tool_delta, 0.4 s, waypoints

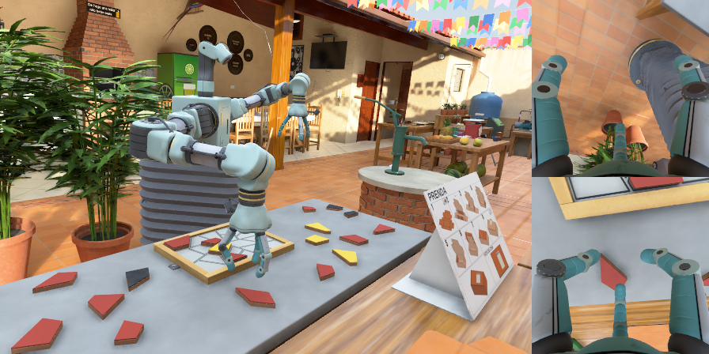R -16 396 786, 1 100 -1, 99 -1 16, 62, tips 0 -39 146, 34 20 147, -34 20 147. L 154 201 1729, 0 100 0, 19 0 -98, 142, tips 0 82 147, 71 -41 147, -71 -41 147. Base. Camera 454, 1 23 97, 100 -6 0

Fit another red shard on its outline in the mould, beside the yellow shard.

R438514514501502512501t500500500i501500500m500500500 L500500500 B500500500
